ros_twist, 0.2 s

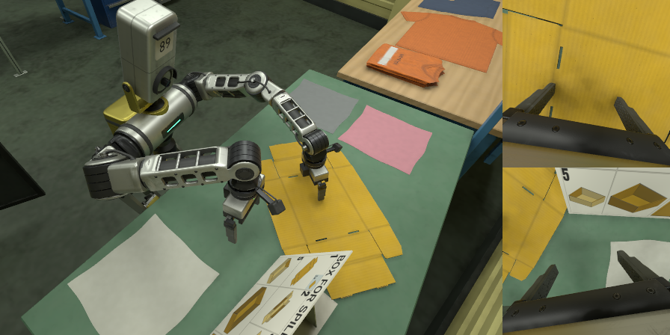R 506 -231 1013, 0 0 -100, 0 -100 0, 110. L 608 92 840, 13 11 -98, 66 -75 0, 110. Base. Camera 674 -552 1622, -28 59 -76, 89 45 2

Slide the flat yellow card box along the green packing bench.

right_twist: {linear: {x: 0.000, y: 0.000, z: 0.000}, angular: {x: 0.00, y: 0.00, z: 0.00}}
right_gripper: {position: 0.110}
left_twist: {linear: {x: 0.000, y: 0.000, z: -0.006}, angular: {x: 0.00, y: 0.00, z: 0.00}}
left_gripper: {position: 0.110}
cmd_vel: {linear: {x: 0.000, y: 0.000}, angular: {z: 0.00}}
